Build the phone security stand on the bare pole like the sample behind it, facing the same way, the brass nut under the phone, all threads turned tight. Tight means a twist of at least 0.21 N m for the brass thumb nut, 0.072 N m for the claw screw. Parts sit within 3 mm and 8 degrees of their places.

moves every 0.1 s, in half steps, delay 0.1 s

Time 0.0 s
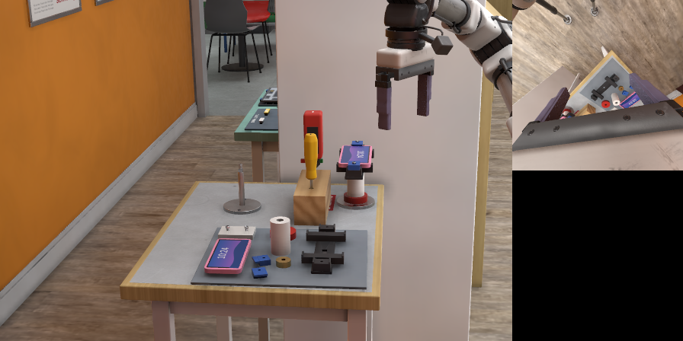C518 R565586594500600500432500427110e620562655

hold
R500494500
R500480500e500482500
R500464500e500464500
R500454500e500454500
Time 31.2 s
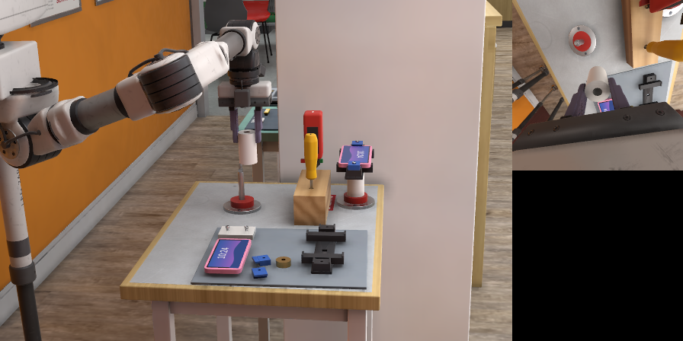C518 R490615686500600500599500485039e465563603

R476518575
R488534538
R498532510
R500518498
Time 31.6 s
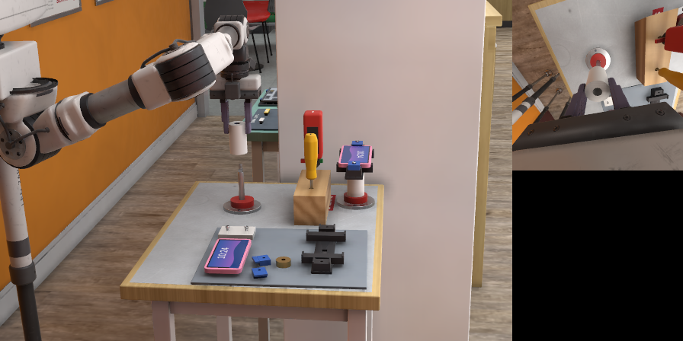C518 R486619699500600500599500485039e469564611

hold
hold
hold
hold
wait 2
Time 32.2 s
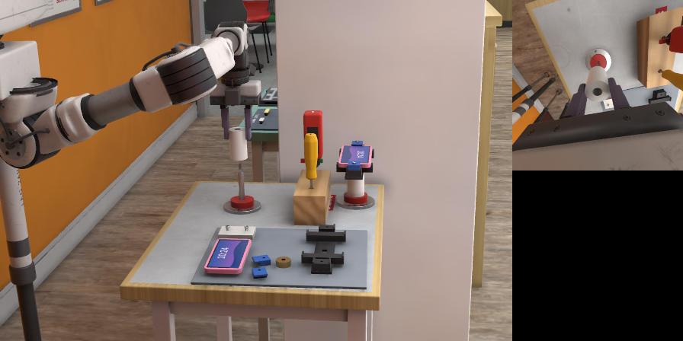C518 R486620699500600500599500485039e469564611

R504510501
R506524499
R504534499
R502538498
R500546500
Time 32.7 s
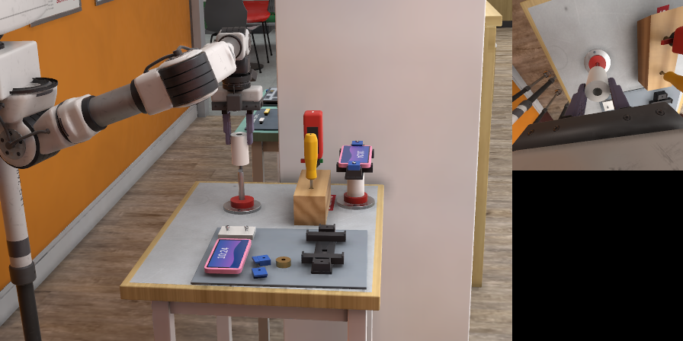C518 R487625699500600500599500485039e470567610

R500556500
R500562500
R502560500
R500550500
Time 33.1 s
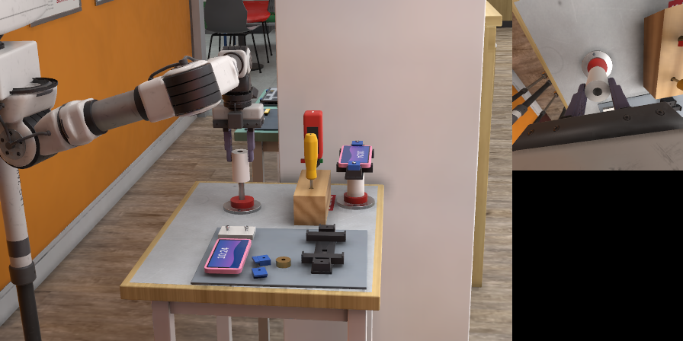C518 R487637699500600500599500485039e471573610

R500542500
R500530500
R502520500
hold
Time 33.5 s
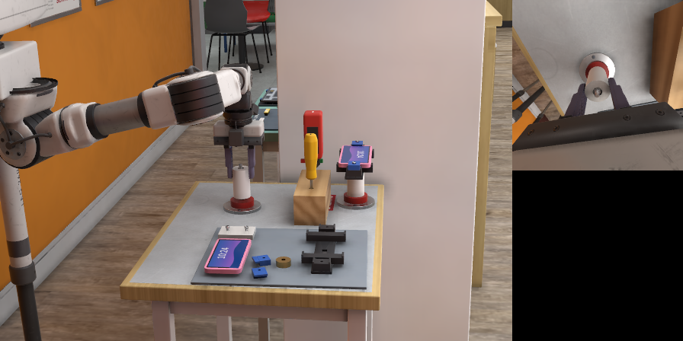C518 R487645699500600501599500485039e472576610

hold
hold
R502500500498500500515
hold
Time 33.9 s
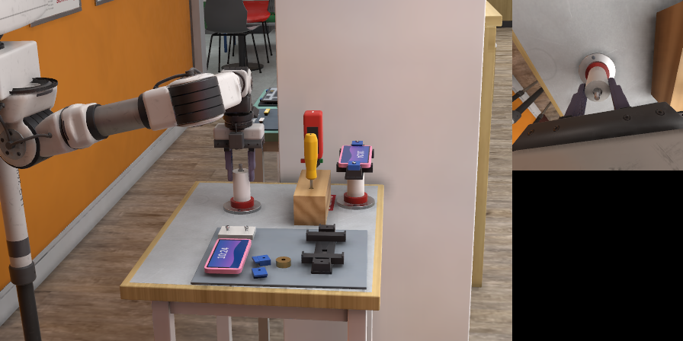C518 R487645699500600500599500486039e472576611

hold
hold
hold
hold
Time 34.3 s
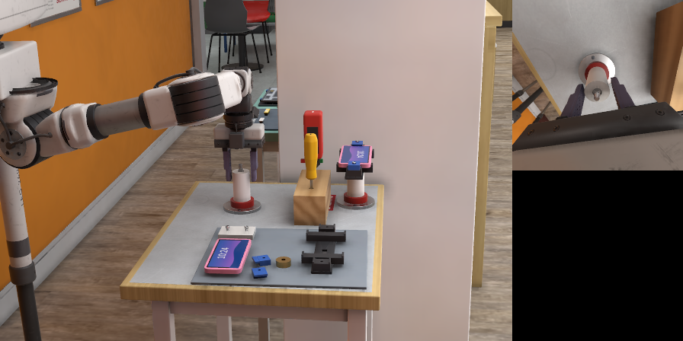C518 R487645699500600500599500485054e472576611

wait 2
R498486500
R498462500
R500438498
R503422495
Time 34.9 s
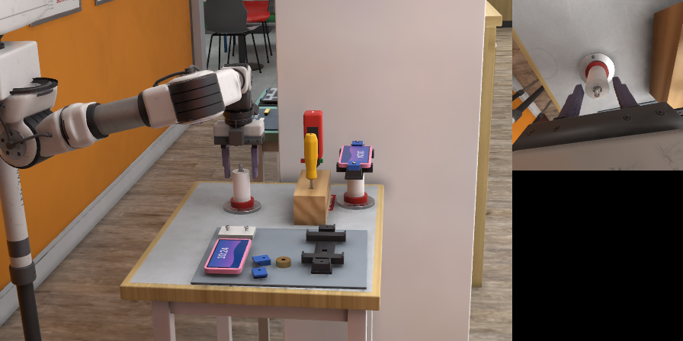C518 R487640699500600500599500485054e471572611

R517428467
R542450427
R563480395
R572508382
